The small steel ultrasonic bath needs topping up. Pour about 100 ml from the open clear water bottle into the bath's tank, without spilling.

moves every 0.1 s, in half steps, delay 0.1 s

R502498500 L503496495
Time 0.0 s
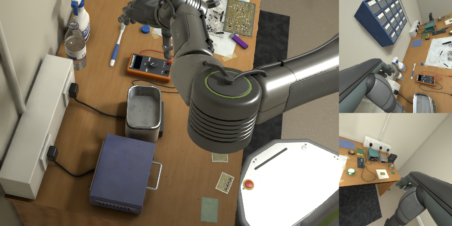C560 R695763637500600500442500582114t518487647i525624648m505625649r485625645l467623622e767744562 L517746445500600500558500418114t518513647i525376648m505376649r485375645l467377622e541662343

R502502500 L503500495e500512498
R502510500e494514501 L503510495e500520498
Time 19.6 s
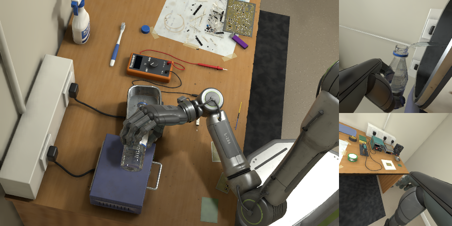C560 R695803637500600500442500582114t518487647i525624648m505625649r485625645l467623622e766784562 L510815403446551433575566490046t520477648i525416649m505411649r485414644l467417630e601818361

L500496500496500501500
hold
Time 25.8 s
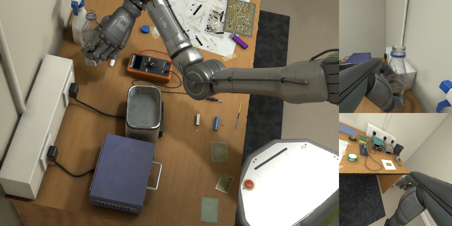C560 R695803637500600500442500582114t518487647i525624648m505625649r485625645l467623622e767784562 L470816488436577501513509599046t520477648i525416649m505411649r485414644l467418630e559792447

L461536507509484502500
L474534502
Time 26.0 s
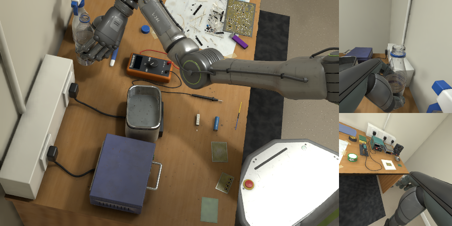C560 R695803637500600500442500582114t518487647i525624648m505625649r485625645l467623622e767784562 L465820489435576500505505600046t520477648i525416649m505411649r485414644l467418630e556786452

L485532499
L491528498
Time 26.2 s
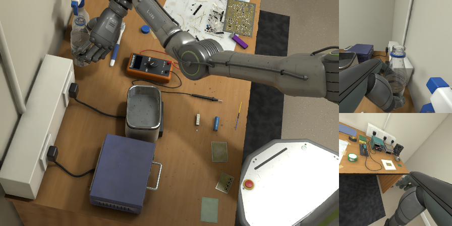C560 R695803637500600500442500582114t518487647i525624648m505625649r485625645l467623622e767784562 L462824490435576498501503600046t520477648i525416649m505411649r485414644l467418630e555782456

L497524497
L499518496
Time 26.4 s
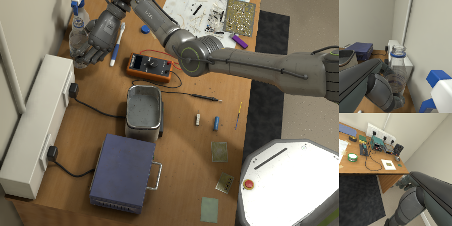C560 R695803637500600500442500582114t518487647i525624648m505625649r485625645l467623622e767784562 L461827490435576498501503600046t520477648i525416649m505411649r485414644l467418630e555781457

L501508498
hold
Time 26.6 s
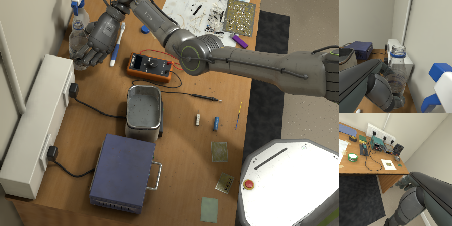C560 R695803637500600500442500582114t518487647i525624648m505625649r485625645l467623622e767784562 L461829490435576498501503600046t520477648i525416649m505411649r485414644l467418630e555780457

hold
hold
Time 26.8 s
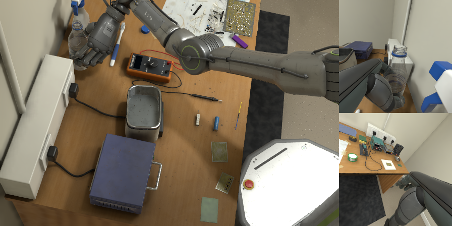C560 R695803637500600500442500582114t518487647i525624648m505625649r485625645l467623622e767783562 L461829490435576499501503600046t520477648i526416649m505411649r485414644l467418630e555780458

L501502498t500482497i499509499m500506499r500501500
Lt500494499i500503499m500502499
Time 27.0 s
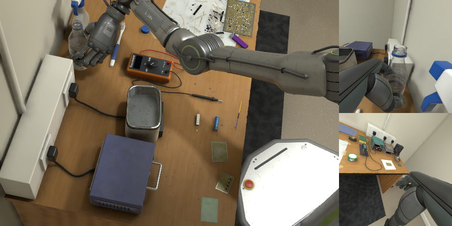C560 R695803637500600500442500582114t518487647i525624648m505625649r485625645l467623622e767784562 L461829490435576499501503600046t520477648i526416649m505411649r485414644l467418630e555780458

Lt500501500i500499500m500499500r500499500
Ll500499500
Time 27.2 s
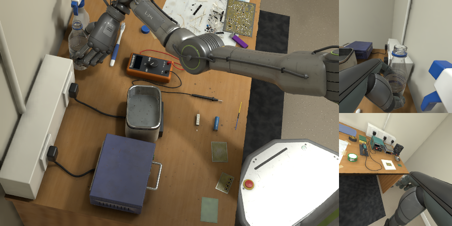C560 R695803637500600500442500582114t518487647i525624648m505625649r485625645l467623622e767784562 L461829490435576499501503600047t520478648i525416649m505411649r485414644l467418630e555780458

Lt499500500i500499500m500499500r500499500l500498500
Li500499500m500499500r500498500
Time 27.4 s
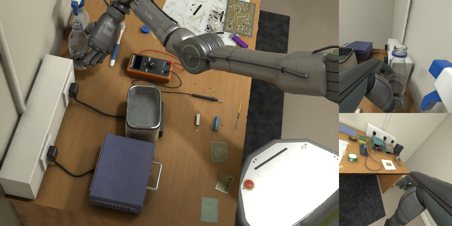C560 R695803637500600500442500582114t518487647i525624648m505625649r485625645l467623622e767784562 L461829490435576499501503600050t521480648i526414649m505410649r485413644l467417630e555780458

Lt499501500i500497500m500497500r500496500l500496500
Lt498505499i500492500m500493500r500492500l500492500
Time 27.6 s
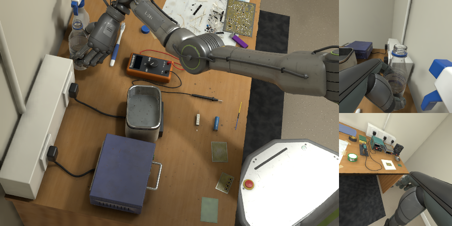C560 R695803637500600500442500582114t518487647i525624648m505625649r485625645l467623622e767784562 L461829490435576499502503600051t521481649i526414649m505409649r484412644l467416630e555780458

Lt497509499i500489500m500491500r500490500l500486500
Lt498510499i499488500m500490500r500490500l501486500
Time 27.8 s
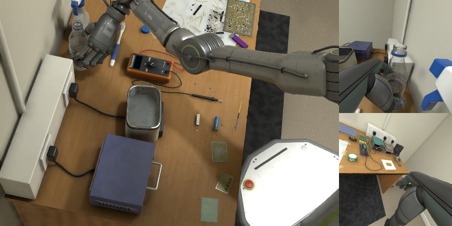C560 R695803637500600500442500582114t518487647i525624648m505625649r485625645l467623622e767784562 L461830490435576499501503600056t520482648i526410649m505406649r484408644l467412630e555780458

Lt499508500i499490500m500492500r501491500l501490500
Lt500504500m500496500l501495500
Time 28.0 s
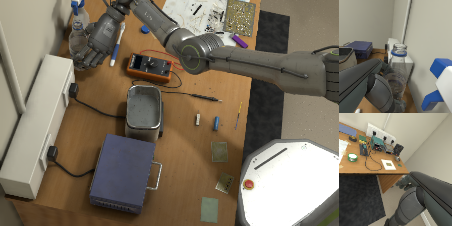C560 R695803637500600500442500582114t518487647i525624648m505625649r485625645l467623622e767784562 L461830490435576499502503600070t518489648i525402649m505400649r484401644l467402630e555780458

Lm500499500
Lm500501500l500499500
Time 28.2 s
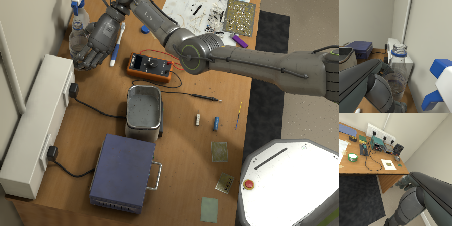C560 R695803637500600500442500582114t518487647i525624648m505625649r485625645l467623622e767784562 L461830490435576499502503600078t518493648i525397649m505396649r485396644l467397630e555780458

L503496495i500499500m501500500l500497499
L513492495t500502500i500497500m500498500r500497500l500497500
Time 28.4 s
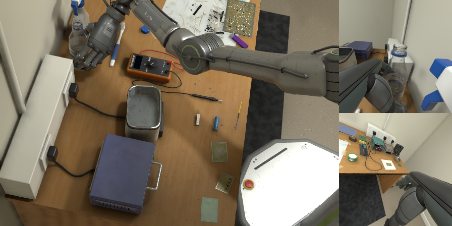C560 R695803637500600500442500582114t518487647i525624648m505625649r485625645l467623622e767784562 L461830490435576499502503600079t518493648i525397649m505396649r485396644l467396630e555780458

L526488496t500501500i500499500m500499500r500499500
L547480497t500503500i500497500m500497500r500497500l500496499
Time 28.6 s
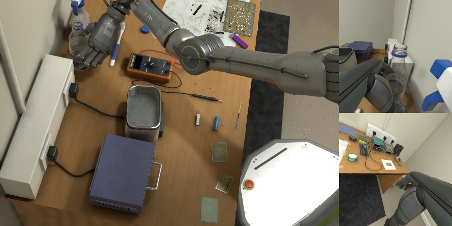C560 R695803637500600500442500582114t518487647i525624648m505625649r485625645l467623622e767784562 L461829490435576499502503600080t518493648i525395649m505395649r485395644l467394630e555781457

L563476497500500502500
L577470496502502508500m500498500
